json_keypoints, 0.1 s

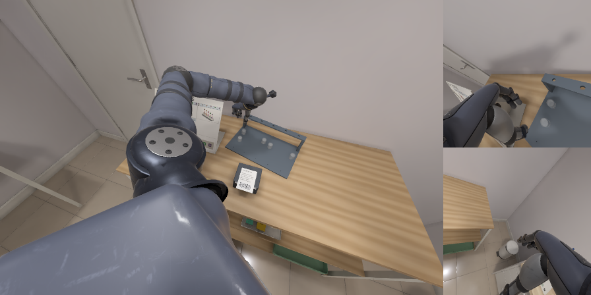R 352 -437 525, 0 0 -100, 100 0 0, 96, tips 15 -12 123, 21 106 124, 4 106 125, -13 107 122, -28 104 102. L 477 585 191, 0 0 -100, -1 -100 0, 40, tips 14 -19 124, 24 -74 125, 6 -74 125, -10 -40 66, -22 -40 59. Base. Head 63 51. Camera 86 67 726, 29 56 -77, 89 -46 0
{"right": {"points": [352.1, -437.6, 645.0, 294.1, -437.5, 525.0, 410.1, -437.4, 525.0], "thumb": [14.9, -12.0, 123.1], "index": [21.1, 105.7, 124.2], "middle": [3.9, 106.3, 125.3], "ring": [-12.6, 106.7, 121.6], "little": [-28.2, 104.4, 102.2]}, "left": {"points": [477.7, 585.6, 311.0, 477.2, 555.5, 191.1, 477.6, 615.4, 191.0], "thumb": [14.4, -19.1, 124.1], "index": [24.2, -74.1, 125.4], "middle": [6.5, -73.8, 124.8], "ring": [-9.6, -39.9, 65.6], "little": [-21.7, -39.6, 59.3]}, "base": [0.0, 0.0, 0.000], "head": [1.094, 0.886]}

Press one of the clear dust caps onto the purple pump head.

{"right": {"points": [351.5, -437.2, 645.4, 293.5, -437.1, 525.4, 409.5, -437.1, 525.4]}, "left": {"points": [481.7, 585.2, 255.8, 481.8, 555.5, 135.7, 482.8, 615.4, 135.9], "thumb": [14.5, -19.0, 124.1], "index": [24.1, -74.2, 125.4], "middle": [6.4, -73.9, 124.7], "ring": [-9.7, -40.5, 65.0], "little": [-21.5, -39.6, 59.3]}, "base": [0.1, 0.2, 0.000], "head": [1.092, 0.885]}
